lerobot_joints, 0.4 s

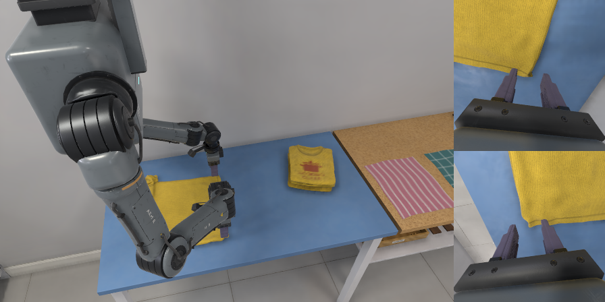R joints 6 14 -54 80 -37 -68 88, 267 -39 866, 0 0 -100, 0 100 0, 44. L joints -20 -4 6 91 7 -71 -14, 283 271 866, 0 0 -100, 0 100 0, 45. Torso joints 708. Base. Camera 189 -716 1895, 12 72 -68, 98 -19 -4
{"right_j1.pos": 5.6, "right_j2.pos": 14.2, "right_j3.pos": -53.7, "right_j4.pos": 80.0, "right_j5.pos": -36.5, "right_j6.pos": -67.8, "right_j7.pos": 88.3, "right_grip.pos": 47, "left_j1.pos": -19.5, "left_j2.pos": -4.5, "left_j3.pos": 6.3, "left_j4.pos": 90.9, "left_j5.pos": 7.1, "left_j6.pos": -71.0, "left_j7.pos": -14.2, "left_grip.pos": 48, "t1.pos": 708.3, "forward.pos": 0.0, "left.pos": 0.0, "turn_left.pos": 0.0}

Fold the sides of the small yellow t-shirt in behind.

{"right_j1.pos": 8.7, "right_j2.pos": 12.4, "right_j3.pos": -59.0, "right_j4.pos": 70.2, "right_j5.pos": -29.6, "right_j6.pos": -60.8, "right_j7.pos": 85.1, "right_grip.pos": 42, "left_j1.pos": -15.8, "left_j2.pos": -4.6, "left_j3.pos": 7.5, "left_j4.pos": 80.9, "left_j5.pos": 5.9, "left_j6.pos": -64.6, "left_j7.pos": -13.9, "left_grip.pos": 45, "t1.pos": 708.4, "forward.pos": -0.1, "left.pos": 0.0, "turn_left.pos": 0.0}
